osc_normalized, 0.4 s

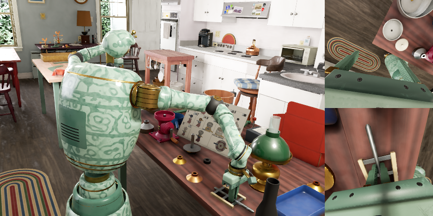R 146 -645 14, 0 1 -100, -96 27 0, 10. L 557 396 301, 0 0 -100, -15 -99 0, 110. Base. Camera -797 -919 709, 78 53 -32, 57 -82 4

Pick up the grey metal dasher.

[0.023, 0.033, 0.075, -0.001, 0.002, -0.266, 1.00, 0.000, 0.000, 0.000, 0.000, 0.000, 0.000, -1.00, 0.000, 0.000, 0.000]
